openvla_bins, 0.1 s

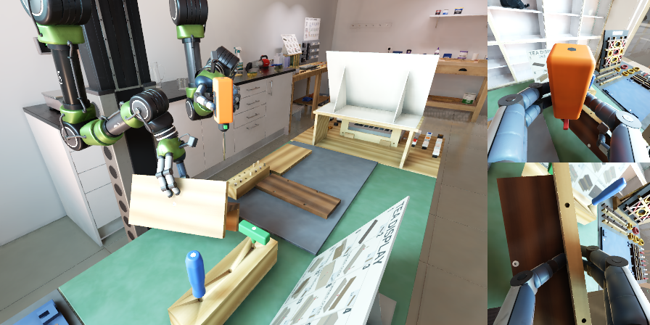R -174 73 666, 20 94 -28, -37 -20 -91, 8, tips 0 -9 143, 12 15 146, -12 16 147. L -55 -146 650, 32 72 -62, -94 16 -30, 35, tips 0 25 143, 12 -27 146, -12 -27 146. Base. Camera 534, -1 -89 -46

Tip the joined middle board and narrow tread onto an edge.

128 132 127 140 133 126 0 128 128 128 128 128 128 128 128 128 128 128 128 128 128 128 40 128 128 128 128 128 128 128 128 128 128 128 128
